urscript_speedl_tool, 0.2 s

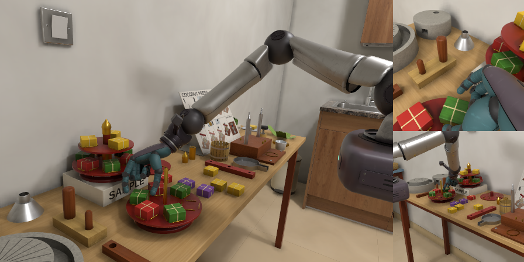R -126 328 638, -4 83 -56, -100 0 7, 36, tips 15 11 124, 15 81 126, 7 44 65, -10 42 57, -22 41 52. Base. Camera 395, 2 25 97, 100 -7 0

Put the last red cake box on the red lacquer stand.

speedl(in_tool([0.074, -0.006, -0.141, -0.29, 0.06, 0.38]), a=5)
rq_move(150)
set_thumb([0.000, 0.007, 0.000])
set_index([0.000, 0.000, 0.000])
set_middle([0.000, 0.001, 0.019])
set_ring([0.000, -0.002, 0.019])
set_little([0.002, -0.003, 0.013])
set_base([0.000, 0.000, 0.00])
